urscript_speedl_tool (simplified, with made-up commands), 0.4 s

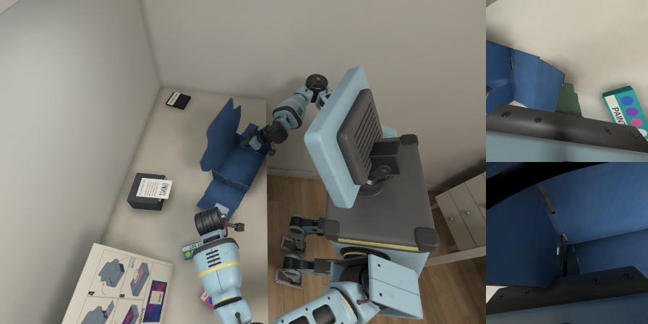R 92 832 654, -58 75 30, -45 1 -89, 3. L 6 832 270, 15 94 32, -40 35 -85, 0. Base. Camera 863, 9 83 54, 99 -11 0

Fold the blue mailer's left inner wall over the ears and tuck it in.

right: speedl(in_tool([0.000, 0.000, 0.000, 0.00, 0.00, 0.00]), a=5)
right: rq_move(255)
left: speedl(in_tool([0.002, -0.111, -0.014, 0.41, 0.03, -0.02]), a=5)
left: rq_move(255)
set_base([0.000, 0.000, 0.000])
